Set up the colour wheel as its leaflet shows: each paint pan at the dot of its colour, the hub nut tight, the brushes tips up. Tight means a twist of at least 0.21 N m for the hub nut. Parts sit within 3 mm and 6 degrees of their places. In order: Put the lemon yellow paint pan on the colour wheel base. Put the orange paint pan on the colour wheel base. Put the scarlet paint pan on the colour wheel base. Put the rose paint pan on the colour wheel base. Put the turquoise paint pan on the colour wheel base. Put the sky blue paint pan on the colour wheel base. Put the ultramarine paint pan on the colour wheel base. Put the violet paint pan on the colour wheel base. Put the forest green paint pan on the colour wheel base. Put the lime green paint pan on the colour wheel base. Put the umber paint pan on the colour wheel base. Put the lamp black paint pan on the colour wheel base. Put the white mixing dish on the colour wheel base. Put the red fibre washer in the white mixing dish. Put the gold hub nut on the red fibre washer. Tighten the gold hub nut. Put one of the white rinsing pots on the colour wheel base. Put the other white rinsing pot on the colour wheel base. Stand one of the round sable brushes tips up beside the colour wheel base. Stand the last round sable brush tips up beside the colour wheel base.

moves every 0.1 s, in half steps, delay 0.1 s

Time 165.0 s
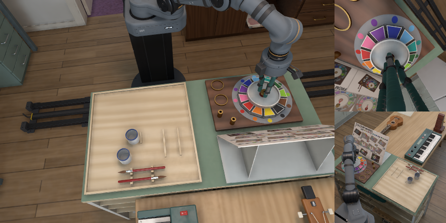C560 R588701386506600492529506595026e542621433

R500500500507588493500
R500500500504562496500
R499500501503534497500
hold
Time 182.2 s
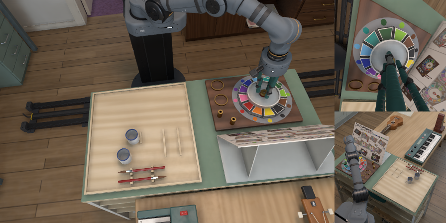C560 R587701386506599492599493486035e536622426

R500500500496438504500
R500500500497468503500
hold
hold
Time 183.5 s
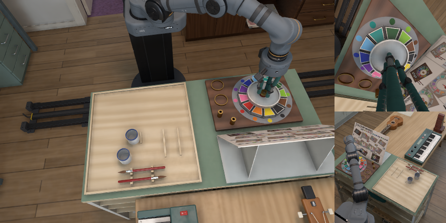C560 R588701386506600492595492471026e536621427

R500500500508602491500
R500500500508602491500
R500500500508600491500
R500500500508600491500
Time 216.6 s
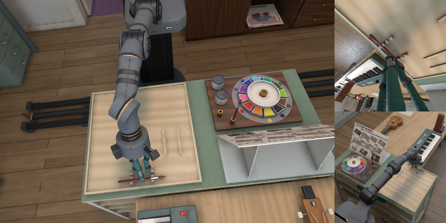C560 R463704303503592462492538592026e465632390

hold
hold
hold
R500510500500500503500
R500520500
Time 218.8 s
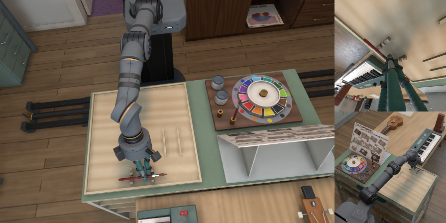C560 R466706306508593464492536593015e465631391

R576450562517488458500e484464515
R591454576521486448500
R599458584523486442500
R604460588523486440500
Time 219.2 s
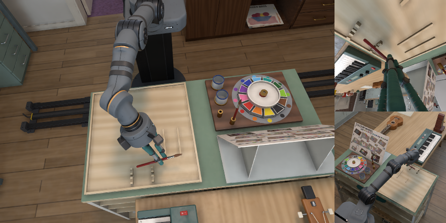C560 R487695323548586481495524597015e462623394

R608460589523484440500
R608460589523484437500
R605462589522484435500
R604462588522484435500
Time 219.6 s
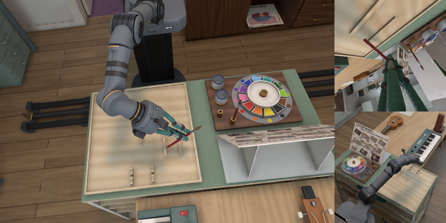C560 R507688340578562497494513599015e460621396

R604460588522484435500
R598466585520486437500
R591472579518488443500
R576480565514490453500
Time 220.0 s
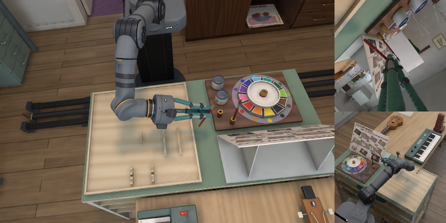C560 R531680360598518512487502599015e463626394

R563488553511492464500
R541494538509496476500
R525498523505498486500
R510500510501498493500
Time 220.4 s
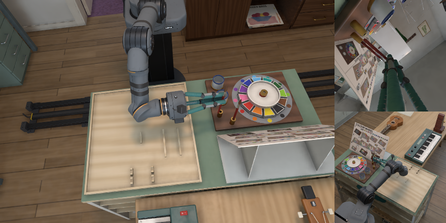C560 R538679367599502515485499599015e468631392

hold
hold
hold
R503504503
R504508504501500499500
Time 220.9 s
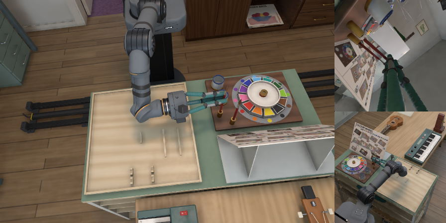C560 R539679367599501516484500599015e469632392

R504516504
R501522501
R500528500
R500532500
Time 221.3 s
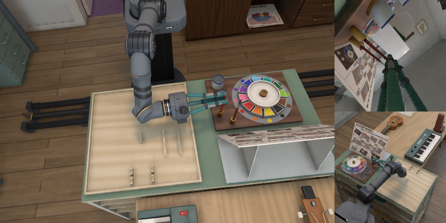C560 R539683368599500516484499599015e469636390

R500530500
R500526500
R500518500
R500510500
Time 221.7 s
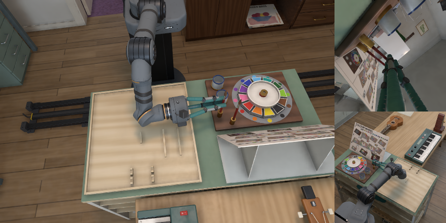C560 R539689368599500516484499599015e469641389

R500506500
hold
hold
R500500500500500500513
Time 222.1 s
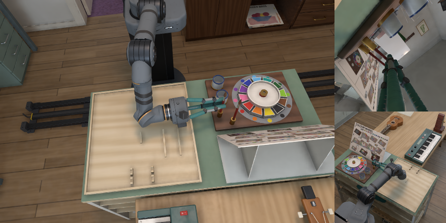C560 R539689368599500516484499599015e469642389

hold
hold
R500500500
hold
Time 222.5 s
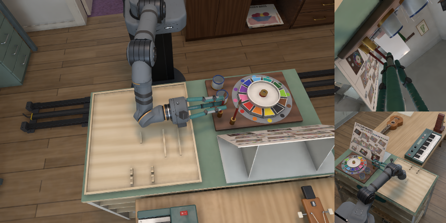C560 R539690368599500516484499599028e469642389

hold
R497500500
R490500499
R479500497
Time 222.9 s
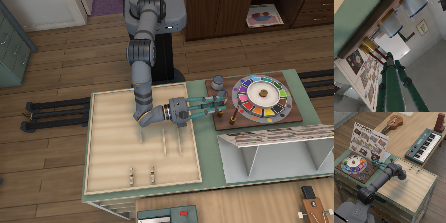C560 R538690368599500516484499599028e468642389

R467498494
R457494493500500500506
R453488492
R453478492500500500517
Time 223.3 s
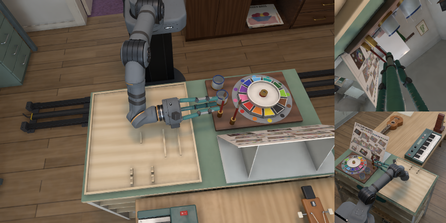C560 R530688366599500515485499599034e462641389

R454470493
R456464495500500500519
R459462495
R463462493500498500517
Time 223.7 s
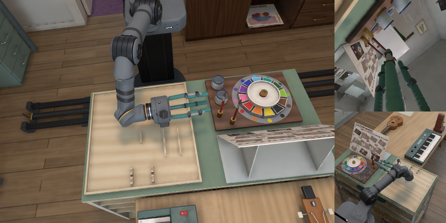C560 R520681365599500515485499599057e455636390

R467466494
R474474495500500497507
R483484498500500497500
R490490499
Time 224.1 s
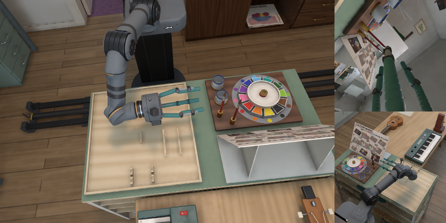C560 R515675364599500515485499599070e451633391

hold
hold
hold
hold
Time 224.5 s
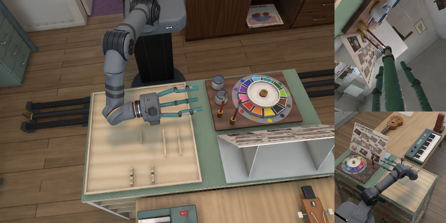C560 R514675364599500516484499599070e451633391

hold
hold
hold
hold
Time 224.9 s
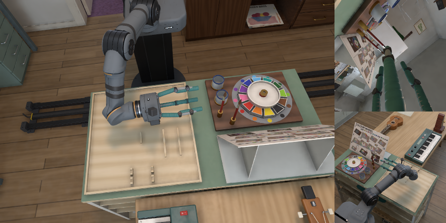C560 R514675364599500516484499599070e451633391

hold
hold
hold
hold
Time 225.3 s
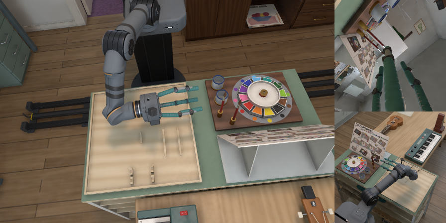C560 R514675364599500516484499599070e451633391

done
